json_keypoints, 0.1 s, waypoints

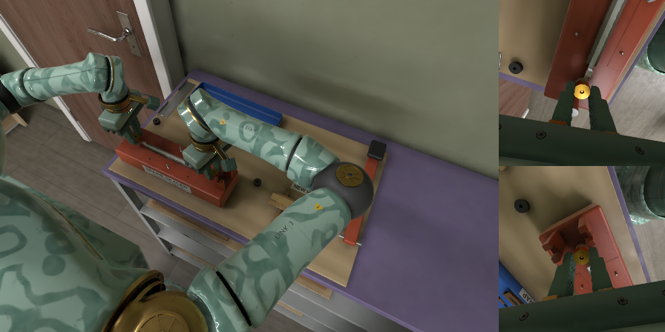R 409 -78 100, 0 -1 -100, -97 25 0, 20. L 410 162 100, 0 0 -100, -99 -14 0, 20. Base. Camera 101 -322 739, 48 23 -85, 44 -90 1
{"right": {"points": [409.4, -76.7, 220.1, 428.1, -82.9, 100.1, 389.6, -73.1, 100.1]}, "left": {"points": [410.4, 161.2, 219.8, 390.7, 159.0, 99.8, 430.0, 164.5, 99.8]}, "base": [0.0, 0.0, 0.000]}

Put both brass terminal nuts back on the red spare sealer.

{"right": {"points": [408.6, -77.0, 218.5, 417.9, -81.1, 98.5, 398.5, -76.2, 98.5]}, "left": {"points": [410.6, 161.1, 217.9, 400.3, 160.1, 97.9, 420.1, 163.0, 97.9]}, "base": [0.0, 0.1, 0.000]}
